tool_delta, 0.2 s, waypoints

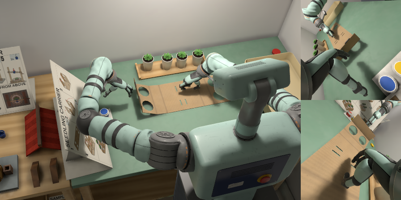R 204 1340 1036, 0 100 1, -100 0 -9, 23, tips 13 15 91, 13 64 91, 5 37 62. L -129 1273 948, -22 98 -5, -95 -22 -22, 81, tips 13 18 100, 18 -95 101, 3 -96 101. Base. Camera 1363, 1 81 59, 100 -1 0

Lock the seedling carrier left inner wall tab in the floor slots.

R503471512500501486499t500500500i500500500m500500500 L500492504499500499500t500503499i500499500m500501500 B500500500
